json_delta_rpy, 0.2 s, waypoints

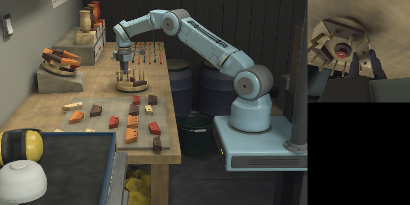R 560 -462 75, -2 -1 -100, 60 -80 0, 23. Camera 429 1436 603, 0 -94 -34, -100 0 0

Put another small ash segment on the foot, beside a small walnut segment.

{"arm": {"position": {"x": 0.0, "y": 0.0, "z": -6.0}, "grip": 0.00}}
